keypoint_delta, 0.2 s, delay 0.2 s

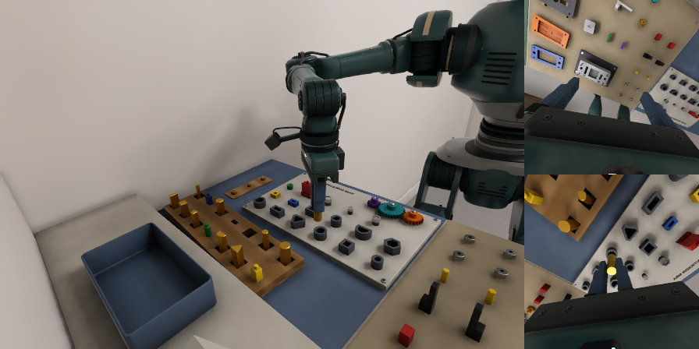R 87 321 502, -1 100 0, -5 0 100, 16. L 416 149 246, 0 100 0, -83 0 56, 110. Base. Camera 420, -4 44 90, 100 8 0

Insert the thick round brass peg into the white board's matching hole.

R504519500501501506502501492 L500500500 B500500500
